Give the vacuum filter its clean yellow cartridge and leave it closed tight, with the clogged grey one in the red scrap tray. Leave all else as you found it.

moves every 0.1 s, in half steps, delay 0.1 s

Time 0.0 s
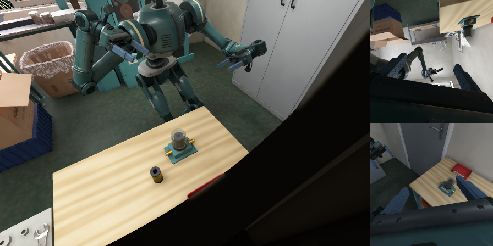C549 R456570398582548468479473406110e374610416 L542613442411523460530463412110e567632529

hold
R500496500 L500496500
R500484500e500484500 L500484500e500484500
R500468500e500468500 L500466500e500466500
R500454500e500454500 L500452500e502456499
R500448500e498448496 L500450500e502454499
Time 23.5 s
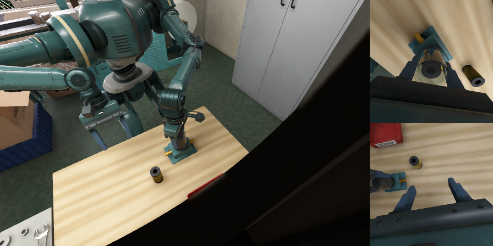C549 R438610329524589461416500446075e352544339 L486634347500600500472500404058e503577420

L500500500500388500500
L500500500500386500500
L500500500500386500500
L500500500500386500500
L500500500500386500500
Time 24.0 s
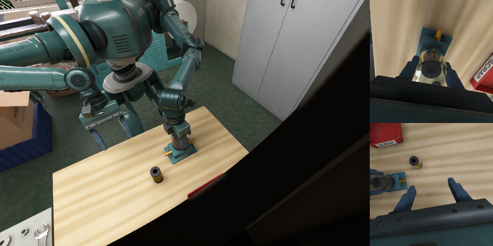C549 R438610329524589461416500446075e352544339 L486634347500600500565500424058e503578421

L500500500500388500500e496512500
L500500500500388500500
L498500501502388499500
L498500501502388499500
L498500501502386499500
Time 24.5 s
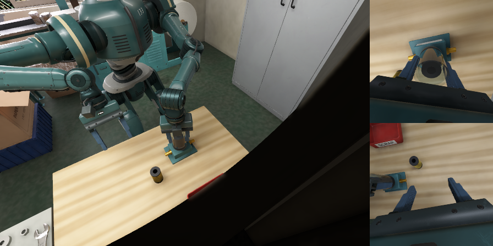C549 R438610329524589461416500446075e352544339 L486634347500600500598500518058e502580421

L498500501502386499500
L498500501502386499500e491514500
L498500501502386499500
L498500501502388499500
L498500501502386499500
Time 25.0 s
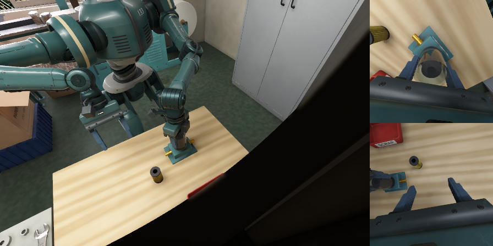C549 R438610329524589461416500446075e352544339 L486634347500600499534501594058e501583421

L498500501502386499500
L498500501502386499500
L498500501503386501500
L498502501503388501500e483514497
L498502501503416501500
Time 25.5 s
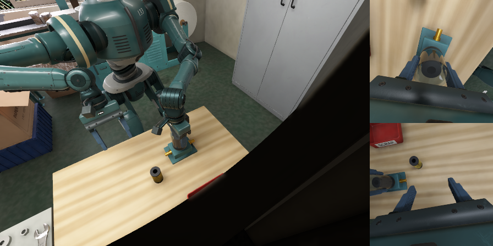C549 R438610329524589461416500446075e352544339 L486634347500600499435501576058e500585421

L498502501503460501500
L498502501503490501500
hold
L498502501503500501510
hold
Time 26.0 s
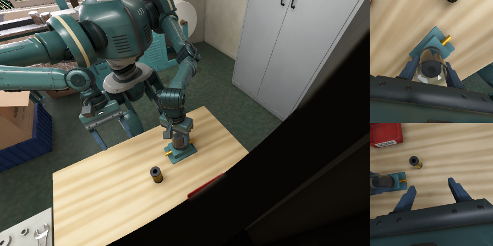C549 R438610329524589461416500446075e352544339 L486634347500600499411501547058e498587421

hold
hold
L500498500500502500500
L500498500500530500500
L500500500500574500500
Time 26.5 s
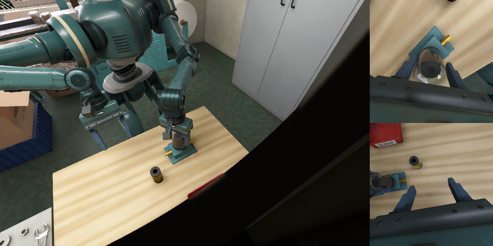C549 R438610329524589461416500446075e352544339 L486634347500600500412500547068e498587421

L502500499500602500500
L500500500500612500500
L500500500501614502500
L500500500501614502500
L502500499498614501500
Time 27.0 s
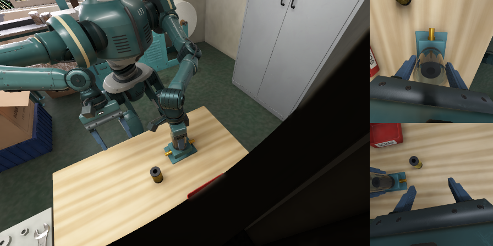C549 R438610329524589461416500446075e352544339 L486634347500600500478500598068e500584421

L502500499498612501500
L500500500500614500500
L500500500500614500500
L500500500500614500500e502496499
L500500500500612500500
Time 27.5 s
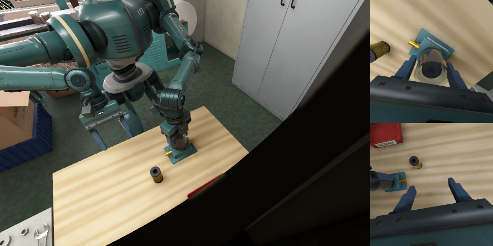C549 R438610329524589461416500446075e352544339 L486634347500600500574500567068e502581421

L498500501501614502500
L500500500501612502500
L502500499500612500500
L502498499500614500500
L500500500500614500500
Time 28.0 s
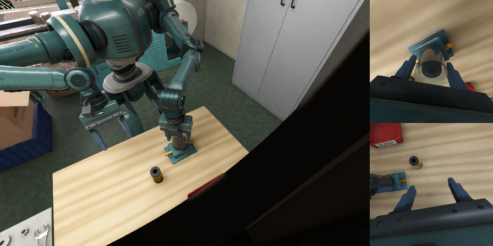C549 R438610329524589461416500446075e352544339 L486634347500600500596500471068e502579420

L500500500499614503500
L500500500501614502500
L500500500500614500500
L500500500500612500500e501500502
L500498500500612500500
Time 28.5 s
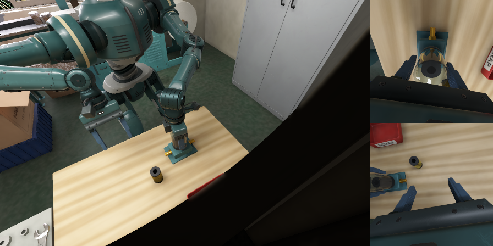C549 R438610329524589461416500446075e352544339 L486634347500600500523500403068e503576420

L500500500500584500500
L500500500500540500500
hold
L500500500500500500484
L500500500500500500500
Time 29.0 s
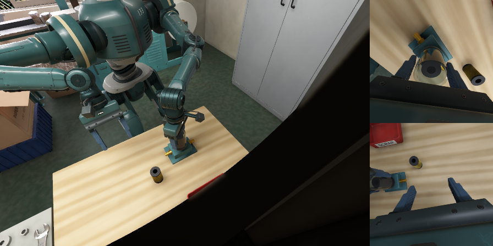C549 R438610329524589461416500446075e352544339 L486634347500600500464500407068e504576420

hold
hold
hold
L500500500500470500492
L500500500500426500500
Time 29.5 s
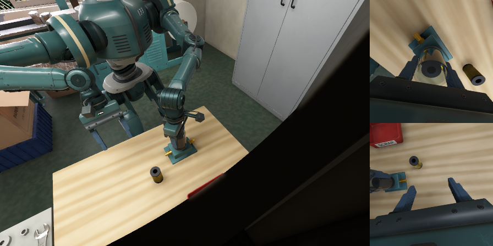C549 R438610329524589461416500446075e352544339 L486634347500600500464500407058e504576420

L500500500500398500500
L500500500500388500500
L500500500500386500500
L500500500500386500500
L500500500500386500500
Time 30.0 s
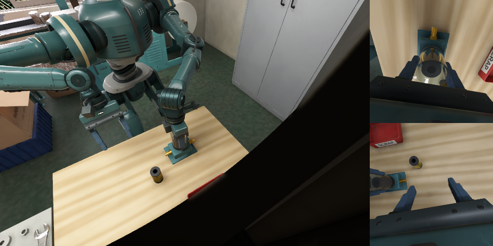C549 R438610328524589461416500446075e352544339 L486634347500600500548500412058e503577420

L500500500500386500500e496514502
L500500500500386500500
L500500500500388500500
L498500501500386500500
L498500501502388499500
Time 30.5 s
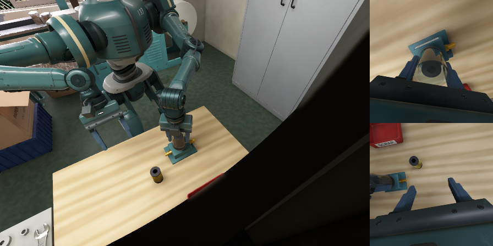C549 R438610329524589461416500446075e352544339 L486634347500600500600500498058e502580421

L498500501502388499500
L498500501502386499500
L498500501502386499500e491512500
L498500501502386499500
L498500501502386499500
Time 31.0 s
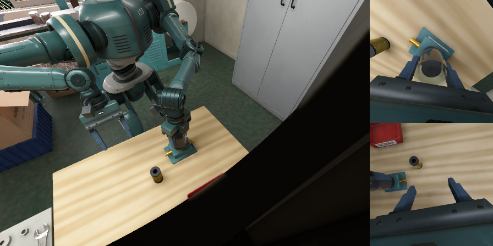C549 R438610329524589461416500446075e352544339 L486633347500600499552501585058e502582421

L498500501502388499500
L498500501502386499500
L498500501502386499500
R500500500 L498498501502388499500e486512498
L497496499503386501500
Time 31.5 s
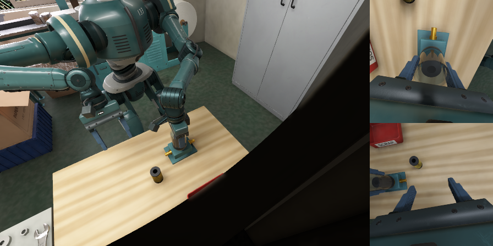C549 R438610329524589461416500446075e352544339 L486633347500600499453501588058e501584421

L497496499503416501500
L498498501502460499500
L498498501500490500500
hold
hold
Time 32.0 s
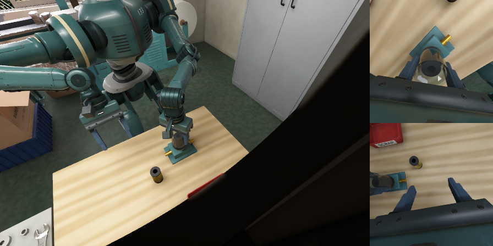C549 R438610329524589461416500446075e352544338 L486633347500600500412500547058e498586421

L500486500
L500464500
R511502508499498498500 L502438499
R528504519498492496500 L502416499
R549506534495484496500 L507418519500506500500e532466506
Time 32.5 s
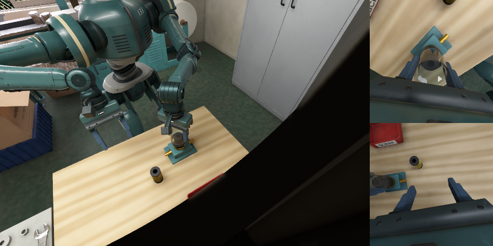C549 R439610329525589461416500446075e353543338 L486625347500600500412500547058e499583420

R566508545495478494500 L518432549500514500500e566476529
R577510550494476492500 L532460576500522500500e586496550
R584510554493474490500 L538478591501524502500e592502565
R585514553492472488500 L537492598503526501500e592492574
R587518552492472488500 L537496598503526501500e591470581
